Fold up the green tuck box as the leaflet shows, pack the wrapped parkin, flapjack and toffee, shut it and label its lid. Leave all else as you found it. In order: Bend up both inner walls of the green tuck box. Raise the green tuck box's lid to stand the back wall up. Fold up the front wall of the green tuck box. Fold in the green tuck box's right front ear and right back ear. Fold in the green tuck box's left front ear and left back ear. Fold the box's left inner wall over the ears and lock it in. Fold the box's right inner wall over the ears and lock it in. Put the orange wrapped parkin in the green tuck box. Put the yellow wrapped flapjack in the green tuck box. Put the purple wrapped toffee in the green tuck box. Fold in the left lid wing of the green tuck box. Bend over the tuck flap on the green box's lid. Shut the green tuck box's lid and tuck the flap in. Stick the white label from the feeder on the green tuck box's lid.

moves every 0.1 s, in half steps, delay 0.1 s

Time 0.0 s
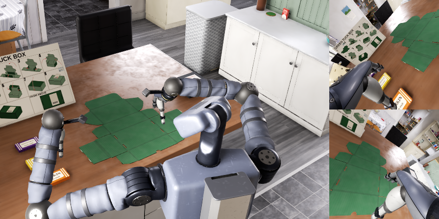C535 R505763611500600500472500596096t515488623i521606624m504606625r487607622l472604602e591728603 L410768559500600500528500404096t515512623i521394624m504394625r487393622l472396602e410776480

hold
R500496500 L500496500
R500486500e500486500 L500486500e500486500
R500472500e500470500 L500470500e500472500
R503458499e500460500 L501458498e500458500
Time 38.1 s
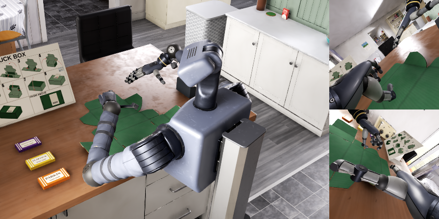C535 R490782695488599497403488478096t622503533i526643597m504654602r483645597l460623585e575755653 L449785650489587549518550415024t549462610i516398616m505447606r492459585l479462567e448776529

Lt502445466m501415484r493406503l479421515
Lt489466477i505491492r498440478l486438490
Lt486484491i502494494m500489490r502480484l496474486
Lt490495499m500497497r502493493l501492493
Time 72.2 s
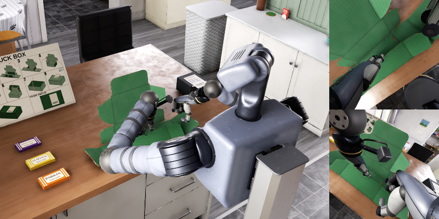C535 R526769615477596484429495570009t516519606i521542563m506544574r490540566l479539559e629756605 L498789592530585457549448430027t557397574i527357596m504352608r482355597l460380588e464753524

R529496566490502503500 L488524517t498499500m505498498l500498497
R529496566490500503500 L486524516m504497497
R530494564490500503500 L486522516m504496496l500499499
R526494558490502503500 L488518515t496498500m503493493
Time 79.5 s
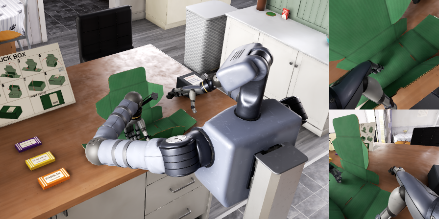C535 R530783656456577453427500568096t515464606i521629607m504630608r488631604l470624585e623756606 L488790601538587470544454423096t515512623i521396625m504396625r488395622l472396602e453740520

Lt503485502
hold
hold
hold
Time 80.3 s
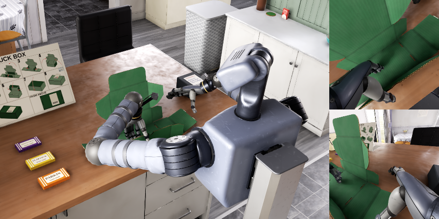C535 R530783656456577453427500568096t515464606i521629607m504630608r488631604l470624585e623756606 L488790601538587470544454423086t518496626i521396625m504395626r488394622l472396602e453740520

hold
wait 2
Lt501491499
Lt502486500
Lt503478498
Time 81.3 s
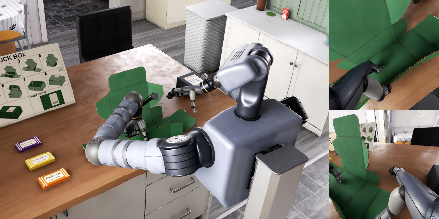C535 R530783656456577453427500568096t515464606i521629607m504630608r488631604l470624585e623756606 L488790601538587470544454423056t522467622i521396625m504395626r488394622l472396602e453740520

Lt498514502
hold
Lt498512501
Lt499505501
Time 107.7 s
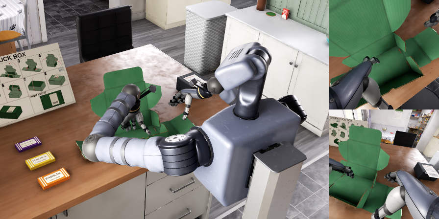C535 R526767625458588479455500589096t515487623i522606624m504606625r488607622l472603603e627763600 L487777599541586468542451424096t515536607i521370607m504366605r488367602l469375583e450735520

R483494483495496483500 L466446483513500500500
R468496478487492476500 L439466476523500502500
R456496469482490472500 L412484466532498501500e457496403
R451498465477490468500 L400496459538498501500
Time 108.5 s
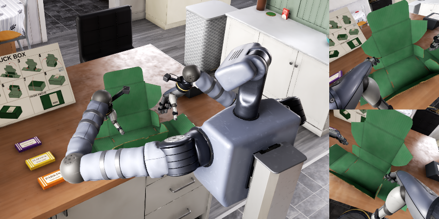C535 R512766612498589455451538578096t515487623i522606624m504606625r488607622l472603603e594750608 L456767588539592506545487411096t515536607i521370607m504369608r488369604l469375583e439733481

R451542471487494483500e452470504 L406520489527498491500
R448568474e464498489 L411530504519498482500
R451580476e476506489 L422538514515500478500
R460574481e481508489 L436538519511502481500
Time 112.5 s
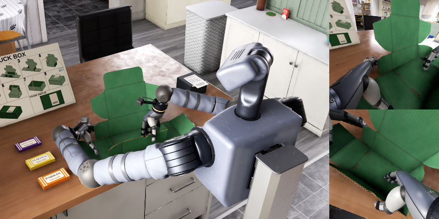C535 R497791604508587452452546575077t519513624i522606624m504603625r488604622l472603603e584750605 L440796600566574513519500402096t515536607i521370607m504369608r488369604l469375583e450749502

Rt499500500
hold
Rt499499500 L496506505
Rt499500501 L495508509i501500501
L495506509i500500501
Rt500501500
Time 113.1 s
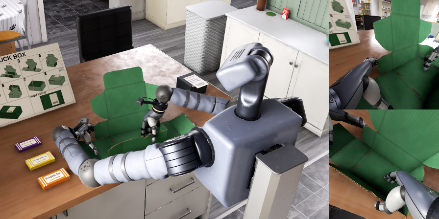C535 R497791604508587452452546575078t518512625i522606624m504603625r488604622l472603603e584750605 L440796600566574513519500402096t515536607i521370607m504369608r488369604l469375583e450749503

Rt500502499
Rt500503498
L497504503
L503504491
Rt500499500 L514504473
Rt500499501 L520504463e486504439
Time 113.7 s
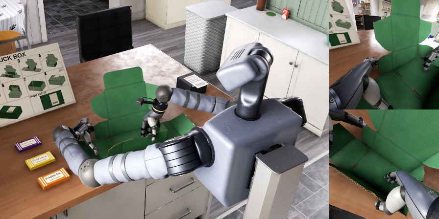C535 R497791604508587452452546575075t519514623i522606624m504603625r488603622l472603603e584750605 L441796598565574513519500402096t515536607i521370607m504369608r488369604l469375583e450750499

L523504461i501501500
Rt500499501 L523504461
L522504463
L515502476i500501500
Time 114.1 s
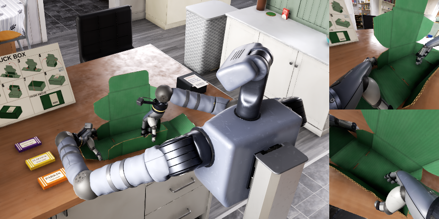C535 R497791604508587452452546575077t518512624i522606624m504603625r488604622l472603603e584750605 L446796589565575513520500402096t515536607i521370607m504369608r488369604l469375583e448751486

hold
hold
Rt500501500 L496504505
Rt500502500 Li501501501
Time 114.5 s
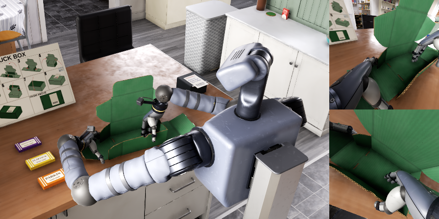C535 R497791604508587452452546575078t518512625i522606624m504603625r488604622l472603603e584750605 L448796587566574513520500402096t515536607i521370606m504369608r488369604l469375583e447751484

L505504504500490500500
Rt500503500 L517504506500476500500
L525504507498470499500
Rt500501500 L527504508498468499500i501502502
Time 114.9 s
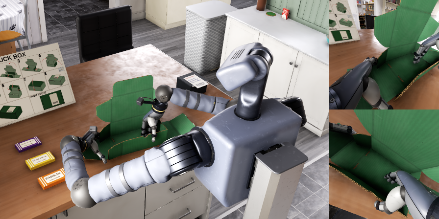C535 R497791604508587452452546575076t518513625i522606624m504603625r488604622l472603603e584750605 L450797588563575521531500405096t515536607i521369606m504369608r488369604l469375583e447750478

L519504507500478500500
L506502506
hold
hold
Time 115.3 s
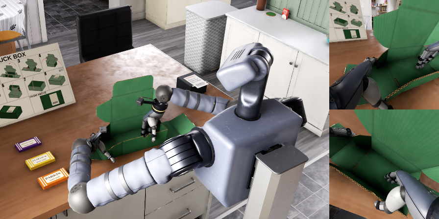C535 R497790604508587452452546575076t518514625i522606624m504603625r488604622l472603603e584750605 L453796588560575529543500410096t515536607i521371607m504369608r488369604l469375583e447749475

L493502512500500500500
L491500520500496500500
L491498524
L492498527500496500500
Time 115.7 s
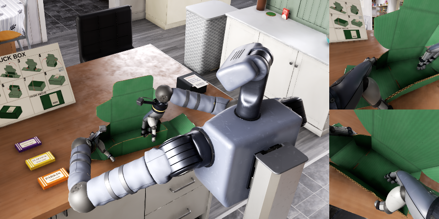C535 R497791604508587452452546575076t518514625i522606624m504603625r488604622l472603603e584750605 L452796591560575530544500410096t515536606i521371608m504369608r488369604l469375583e447750477

Rt500499500 L494496528t501500499
Rt500498500 L495494526
Rt500497500 L496492524i500500499
Rt500499500 L496492524i499499499
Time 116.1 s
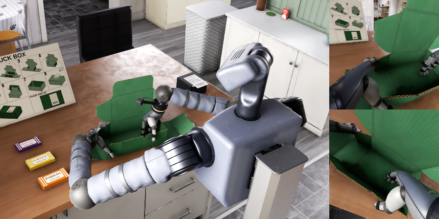C535 R497791604508587452452546575077t518513625i522606624m504603625r488604622l472603603e584750605 L452794595559574531545501411096t514537605i522371608m504369608r488369604l469375583e447750481

L496496516t501499501
Rt500501500
Lt502499501
Rt500501500 L496504505
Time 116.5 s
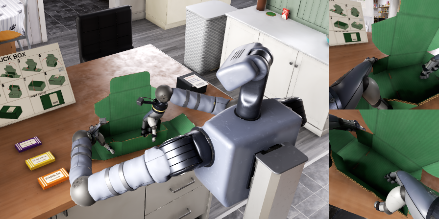C535 R497791604508587452452546575077t518512625i522606624m504603625r488604622l472603603e584750605 L451793597559574531545501411096t515536606i521370607m504369608r488369604l469375583e447750483

Lt494498503i502506506m500505507r498506507l495505506
Lt484494505m500506507l498509510
Lt484493505i501512508m500513507r499517509l500506507
Lt487488507i501517508m500517506r500518508l500506506
Lt495481510i501518508m500516506r500518507l500509508
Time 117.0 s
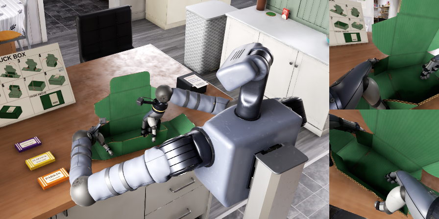C535 R497791604508587452452546575077t518512625i522606624m504603625r488604622l472603603e584750605 L451793597559574531545501411096t500530611i522379614m504379616r486381613l467382592e447750483

Lt500476510i501518506m500513505r501518505l500510508
Lt503473506i500518504m500513504r501518504l502510507
Lt504472504i499517504m500513504r501517503l503511507
Lt502479500i498514503m500513503
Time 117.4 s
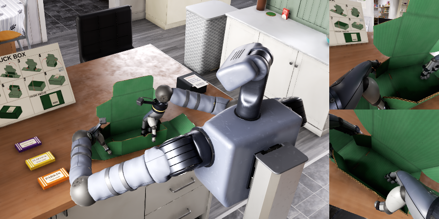C535 R497791604508587452452546575077t518513625i522606624m504603625r488604622l472603603e584750605 L451793597559574531546501411090t499503622i523398621m504398622r487404620l468394601e447750483

Lt501490498m500513502r500506501l503509505
Lt501499498i500506501l503512505
L499504504i501503500
hold
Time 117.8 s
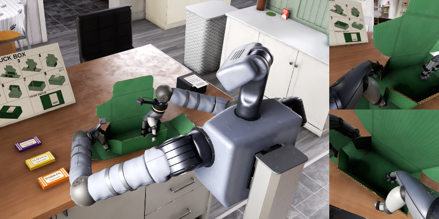C535 R497791604508587452452546575077t518513625i522606624m504603625r488604622l472603603e584750605 L451793597559574531546500411066t500491621i522406623m504412625r487413622l472407608e447750483

hold
L511504506497500503500e493490502
L523502508495500507500
L527502512495500509500
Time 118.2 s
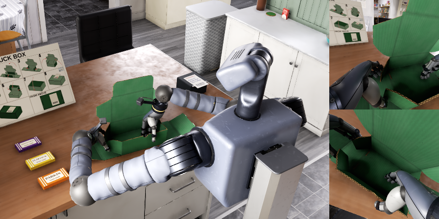C535 R497791604508587452453546575077t518513625i522606624m504603625r488604622l472603603e584750605 L453793597558576530546500411066t500491620i522407623m504413625r487413622l472410609e446748483

L529502519495500509500
L533504525495500509500
L531504526495500509500
L518504519
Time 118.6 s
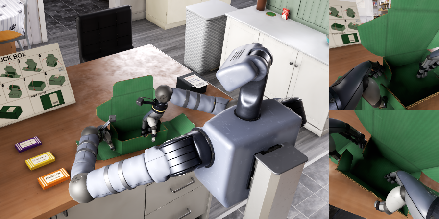C535 R497791604508587452453546575077t518513625i522606624m504603625r488604622l472603603e584750605 L458793600552581527546500411065t499491620i522409623m504413625r487413622l472410609e446748486

L509504512
L502504507500500500500
Li500502500
Li500506500
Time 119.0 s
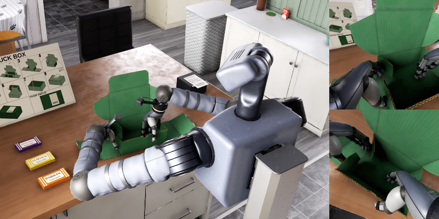C535 R497791604508587452452546575077t518513625i522606624m504603625r488604622l472603603e584750605 L460793601551582526546500411064t499490620i522409623m504413625r487413622l472410609e446748487

Li499508500
Li499507500
Lt501501500i500502500
Lt501502500i500498500
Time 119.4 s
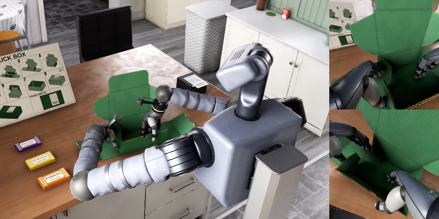C535 R497791604508587452452546575077t518513625i522606624m504603625r488604622l472603603e584750605 L460793601551582526546500411060t499490620i521418623m504413625r487413622l472410609e446748487

hold
L505504508499500502500
L513506516496500505500
L522506521495500507500
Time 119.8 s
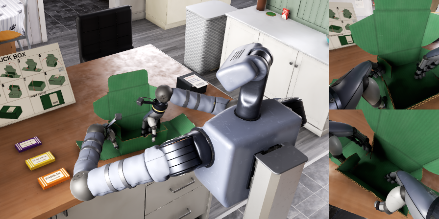C535 R497791604508587452452546575077t518513625i522606624m504603625r488604622l472603603e584750605 L461793602550583526546500411062t499492620i521416623m504413625r487413622l472410609e446749488

L524506522495500507500
L524506522496500505500
Rt500501500 L522506521496500505500
L515504516498500506500
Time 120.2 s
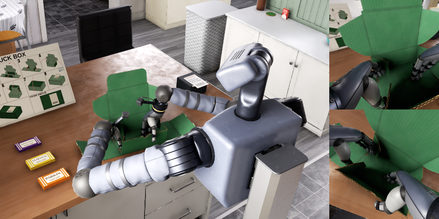C535 R497791604508587452452546575077t518513625i522606624m504603625r488604622l472603603e584750605 L466794605546586524546500411063t498492620i521415623m504414625r487413622l472410609e448750493

L507504511
Lm501499501
Rt500499500 Lm501498501
hold
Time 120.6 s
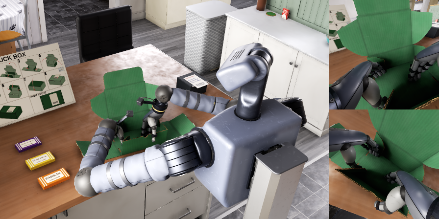C535 R497791604508587452452546575077t518513625i522606624m504603625r488604622l472603603e584750605 L467794606544587523546501411063t499492620i521415623m504413626r487413622l472410609e448750493

Lm501498500
hold
hold
hold
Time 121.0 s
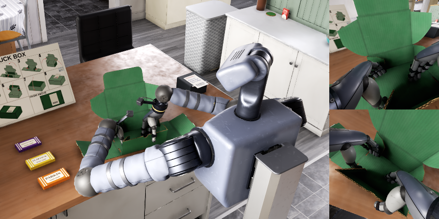C535 R497791604508587452452546575078t518512625i522606624m504603625r488604622l472603603e584750605 L467794606544587523546500411063t499492620i521415623m505412626r487413622l472410609e448750494

hold
hold
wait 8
L479502492502500494500
L459502483505500487500
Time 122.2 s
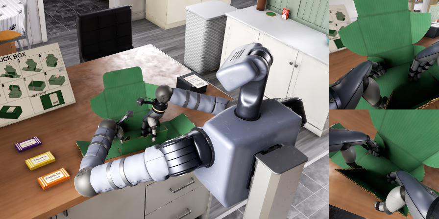C535 R497791604508587452452546575078t518511625i522606624m504603625r488604622l472603603e584750605 L467794606546586524546500411063t499492620i521415623m505412626r487413622l472410609e448750492

L449502477505500485500
L447500476505500485500t501496499m499502499
L444498478507500486500t501495499
L444496478507500486500m499501500e491488471
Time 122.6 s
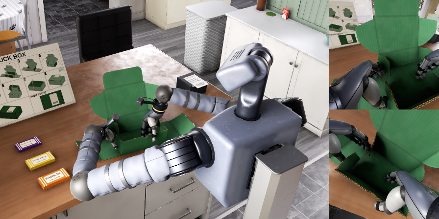C535 R497791604508587452452546575078t518511625i522606624m504603625r488604622l472603603e584750605 L456793600555579528546500411060t500489619i521415623m504413625r487413622l472410609e446748485

L448476474503500491500
L446450472
L452426470497500503500
L456420469495500507500
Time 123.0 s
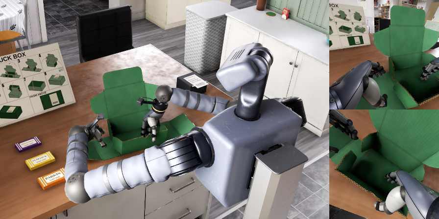C535 R497791604508587452452546575078t518511625i522606624m504603625r488604622l472603603e584750605 L446782593557577529546500411058t501487619i521415623m504413626r487413622l472410609e442742479

L473448482
L489484496
Rt500502500
hold
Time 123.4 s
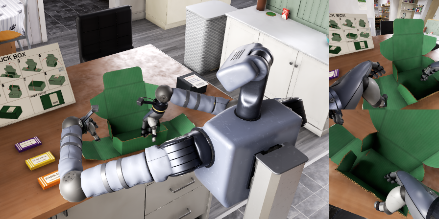C535 R497791604508587452452546575078t518511625i522606624m504603625r488604622l472603603e584750605 L443775590555579528546500411058t501487619i521415623m504413626r487413622l472410609e441738476

Rt500503500
Rt500503500
Rt500503500 L488482515498504506500t514512505i500492503m500494500r500494500l500495498
Rt500502500 L473442533493512514500t514521505i500484503m500486500r500485500l500489495
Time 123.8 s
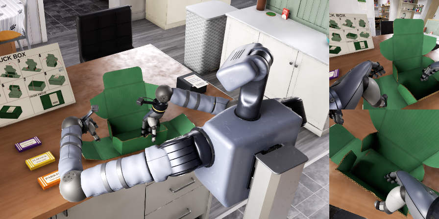C535 R497790603508587452452546575076t519514625i522606624m504604625r488604622l472603603e584750605 L442773590554580527545500411062t503490621i521413624m504412626r487412622l472409609e441737477

Rt500499500 L462412546490518522500t512521503i500484501m500482500r500485500l500488494
Rt500497500 L458404551489520524500t505513499l500491495
L462414558491518520500t502506498i500495498r500493499l500496498
Rt501500500 L469432574495512515500t500503499l500499500
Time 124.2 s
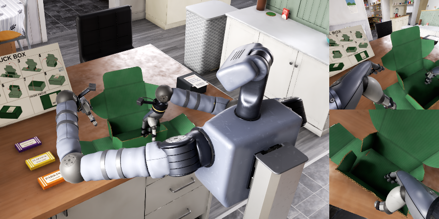C535 R497790604508587452452546575078t518512625i522606624m504604625r488604622l472603603e584750605 L434754600544589515532500405096t515511623i521400626m504394626r487396622l472397603e439729494

Rt500501500 L477458585497506509500t500502500e515456599
L489480590l500499500e523464594
Rt500501500 L502502577499500502500
Rt500502500 L519526554
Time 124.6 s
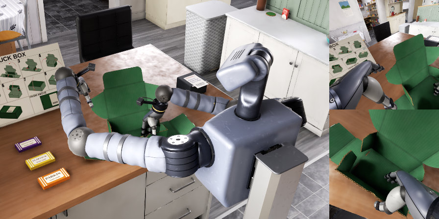C535 R497791604508587452452546575078t519512625i522606624m504603625r488604622l472603603e584750605 L432748616541591512529500404096t515513623i521399626m504394626r487393621l472397603e443722514

Rt500503500 L527540531
L532546522
L533546521
Rt499500500 L534546523
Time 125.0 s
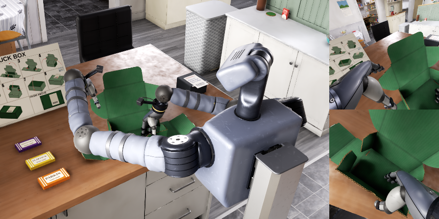C535 R497791604508587452452546575076t519514625i522606624m504603625r488604622l472603603e584750605 L439756621540591512529500404096t515512623i521399626m504394626r487393621l472397603e446726517

Rt499498500 L527536518
hold
L499508504
Rt500501500
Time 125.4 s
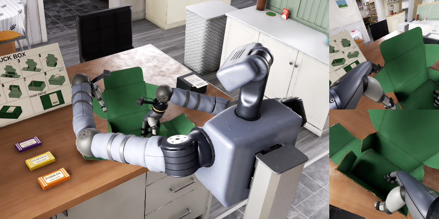C535 R497790604508587452452546575078t518512625i522606624m504603625r488604622l472603603e584750605 L443760623540591512529500404096t515512623i521399626m504394626r487393621l472397603e447729517

L496504505
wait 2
Rt500501500 L495504507
Rt500502500
hold
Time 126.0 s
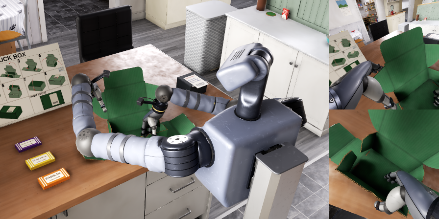C535 R497791604508587452452546575077t518512625i522606624m504603625r488604622l472603603e584750605 L443760623540591512529500404096t515512623i521399626m504394626r487393621l472397603e447729518

hold
Rt501500500 L505498485
L516494463
L520492452
